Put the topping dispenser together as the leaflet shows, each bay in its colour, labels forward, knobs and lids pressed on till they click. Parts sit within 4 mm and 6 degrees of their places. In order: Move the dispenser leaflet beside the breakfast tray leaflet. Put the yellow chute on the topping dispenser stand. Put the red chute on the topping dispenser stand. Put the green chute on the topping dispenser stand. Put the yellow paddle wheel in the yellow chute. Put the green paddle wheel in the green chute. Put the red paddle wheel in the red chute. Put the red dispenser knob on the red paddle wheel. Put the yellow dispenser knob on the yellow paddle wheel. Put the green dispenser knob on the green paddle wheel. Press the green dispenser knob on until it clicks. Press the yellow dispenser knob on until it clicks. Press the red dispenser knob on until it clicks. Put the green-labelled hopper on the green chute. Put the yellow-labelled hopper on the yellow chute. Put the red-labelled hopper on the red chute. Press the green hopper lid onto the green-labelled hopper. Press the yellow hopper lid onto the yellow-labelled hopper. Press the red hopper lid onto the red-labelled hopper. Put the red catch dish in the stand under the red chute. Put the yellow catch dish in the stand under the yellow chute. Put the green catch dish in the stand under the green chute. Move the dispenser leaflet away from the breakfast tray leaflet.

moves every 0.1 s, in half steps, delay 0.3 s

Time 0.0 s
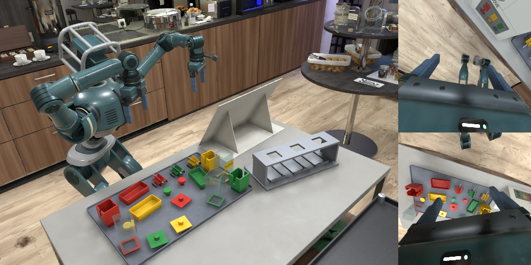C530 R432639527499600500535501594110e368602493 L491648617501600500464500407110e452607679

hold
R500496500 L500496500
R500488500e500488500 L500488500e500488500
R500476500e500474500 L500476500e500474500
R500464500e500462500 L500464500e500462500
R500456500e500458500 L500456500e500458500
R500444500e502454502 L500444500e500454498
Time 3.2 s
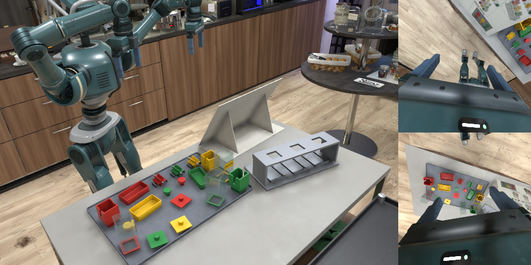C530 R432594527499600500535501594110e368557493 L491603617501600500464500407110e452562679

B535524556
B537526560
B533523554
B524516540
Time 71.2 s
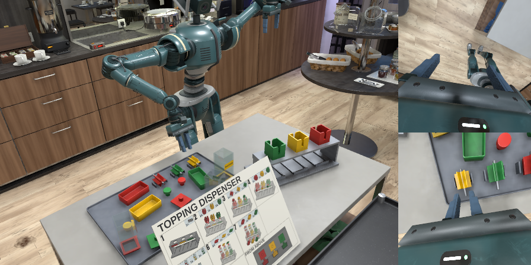C530 R477692543525592470423500436021e401607582 L592603691501600499435500424110e591577761

hold
R500522502500498502500
R500542502
R500550500
R500544500
R498532500
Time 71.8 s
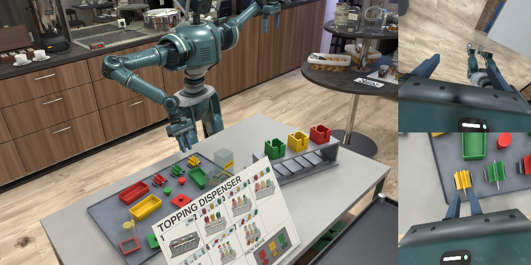C530 R477694543525592470423500436021e401607582 L592603691501600499435500424110e591577761

R500516500
R500506500
hold
hold
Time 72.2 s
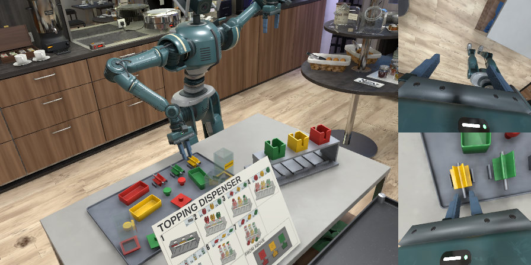C530 R477703543525592470424500435021e405609578 L592603691501600499435500424110e591577761

R500500500500500500479
hold
hold
hold
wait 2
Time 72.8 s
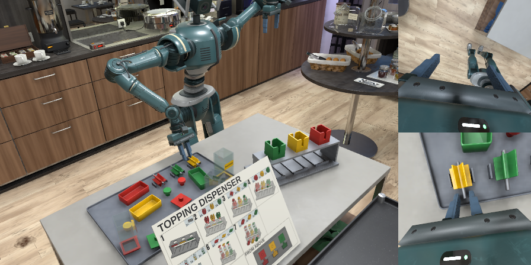C530 R477704543525592470424500435021e405609578 L592603691501600499435500424110e591577761

hold
hold
hold
hold
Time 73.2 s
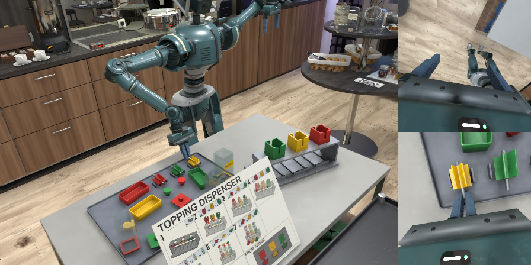C530 R477704543525592470424500435006e405609578 L592603691501600499435500424110e591577761

R500478500
R504454500
R514436498500502500500
R530428496
R555426491500504500500
R577426488500506500500
